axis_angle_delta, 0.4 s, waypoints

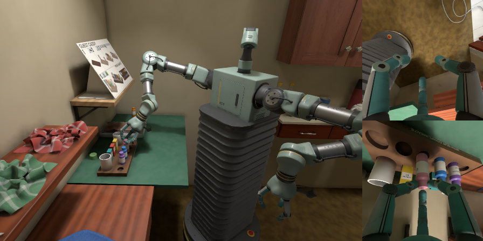R 546 -332 919, 59 -16 -79, 57 77 27, 18, tips 0 -19 146, 17 10 146, -11 6 143. L 245 417 904, 0 0 -100, 50 87 0, 60, tips 0 38 146, 33 -19 146, -33 -19 146. Base. Camera 857 648 1511, -52 -74 -43, -82 57 4

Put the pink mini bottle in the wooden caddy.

right position: 0.1 0.1 0.0; rotation: 0.73 -0.65 0.22 0.2; gripper: 0.3; thumb: 0.0 0.5 -0.2; index: -0.6 -0.6 -0.3; middle: 0.1 0.0 0.0
left position: -0.1 0.0 0.0; rotation: -0.14 -0.99 -0.07 0.1; gripper: 6.0; thumb: 0.0 0.0 0.0; index: 0.0 0.0 0.0; middle: 0.0 0.0 0.0
base: 0.0 0.0 0.0
